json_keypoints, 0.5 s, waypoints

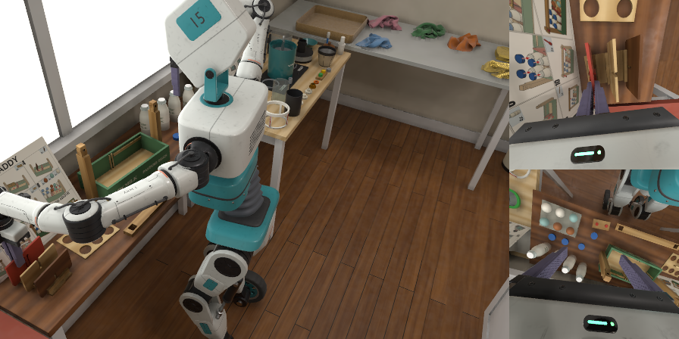R 310 -291 322, 0 0 -100, 0 100 0, 128. L 513 485 81, 0 0 -100, -100 8 0, 5. Base. Camera -339 1110 1184, 18 -75 -64, -96 -29 6
{"right": {"points": [309.4, -290.8, 442.1, 309.8, -364.9, 322.3, 309.8, -216.9, 322.0]}, "left": {"points": [512.9, 485.1, 201.1, 500.6, 486.0, 81.1, 525.3, 483.9, 81.1]}, "base": [0.0, 0.0, 0.000]}

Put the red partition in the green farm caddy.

{"left": {"points": [493.3, 466.7, 278.2, 483.6, 467.1, 158.2, 503.9, 466.6, 158.2]}}
